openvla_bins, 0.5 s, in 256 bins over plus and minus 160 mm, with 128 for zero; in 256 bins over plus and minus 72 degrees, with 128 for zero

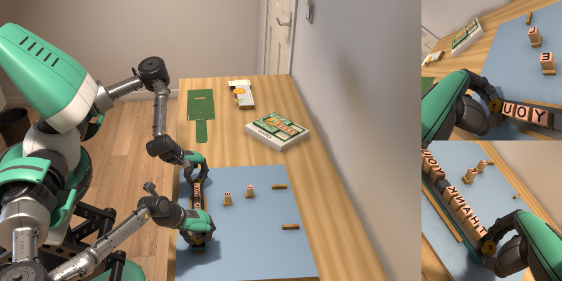R -36 275 1090, 7 81 59, 89 -31 33, 21, tips 15 27 124, 24 63 125, 7 63 125, -9 40 63, -21 39 56. L -47 133 1297, 8 81 59, -74 44 -51, 20, tips 15 -29 124, 24 -66 125, 6 -62 125, -10 -40 64, -21 -39 57. Base. Camera 899, -3 -82 -56

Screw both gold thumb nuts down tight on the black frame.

128 128 128 131 203 181 14 128 131 127 128 127 127 128 127 128 127 128 125 128 129 125 129 128 128 133 205 180 13 128 127 128 128 129 128 128 128 128 128 128 125 128 127 125 128 128 128
